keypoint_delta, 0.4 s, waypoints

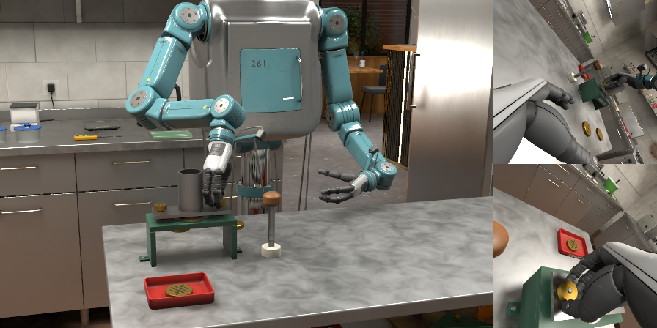R -63 424 1394, 0 100 0, -33 0 -94, 19, tips 9 28 124, 23 65 125, 3 60 124. L 221 459 1691, -99 -13 -1, 3 -31 95, 96, tips 15 12 123, 21 -106 124, 4 -106 125. Base. Camera 556, 0 23 97, 100 -1 0

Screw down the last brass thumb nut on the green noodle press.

R501500499501499513499499487t503492500i499508500m500512500 L500500500 B500500500
